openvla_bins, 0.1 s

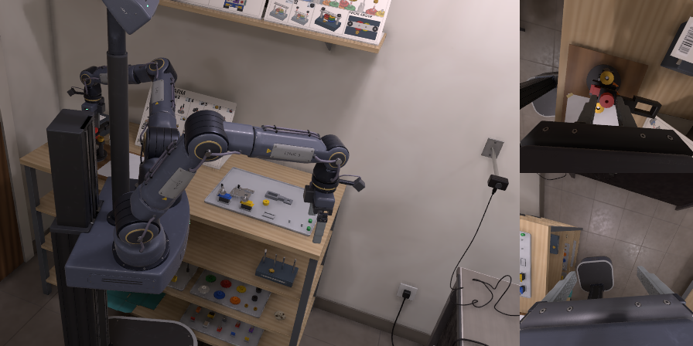R 147 137 1299, -13 84 52, 1 53 -85, 110. L -687 -190 2021, -13 84 52, 17 -50 85, 34. Base. Camera 1136, 13 -84 -52

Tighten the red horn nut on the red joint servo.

128 128 128 128 128 128 255 128 128 128 133 94 107 79 128 128 128
